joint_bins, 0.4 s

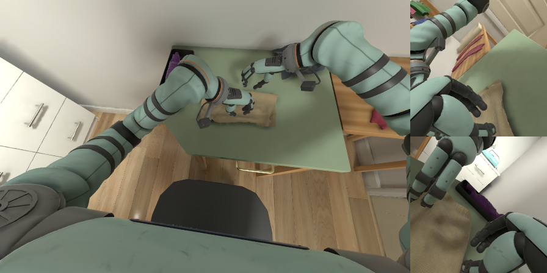R joints 66 56 -42 102 115 -69 -14, 537 -88 825, 3 19 -98, 16 97 19, 22, tips 12 22 105, 18 56 105, 4 57 105. L joints 54 21 -34 122 79 -98 32, 430 -55 825, 6 -18 -98, -30 93 -19, 20, tips 13 -23 104, 18 -56 105, 3 -56 106. Torso joints 128. Base. Camera 208 9 1203, 33 8 -94, 13 -99 -4

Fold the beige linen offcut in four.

126 148 131 117 163 96 101 69 128 128 128 128 128 128 128 128 128 154 97 107 93 114 118 149 64 128 128 128 128 128 128 128 128 128 128 128 128 128
